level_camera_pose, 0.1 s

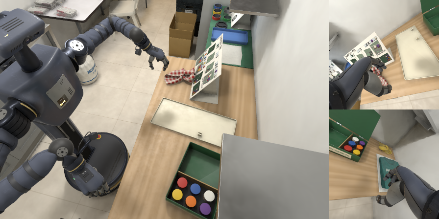R -240 756 192, 3 100 -3, 75 -4 -66, 33, tips 14 14 124, 15 80 126, 6 43 74, -10 40 66, -22 39 60. L -38 733 837, -1 100 0, -100 -1 4, 52, tips 15 -16 124, 24 -83 126, 6 -83 125, -10 -41 67, -22 -39 60. Base. Camera 1002, 0 81 59, 100 0 0
R440689298503600497575496434033t500500500i500500500m500500500r500500500l500500500 L490683459499600500400499504052t500500500i500500500m500500500r500500500l500500500 B500500500

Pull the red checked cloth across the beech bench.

L494692466499600500401499489040t500497500i500510500m500508500
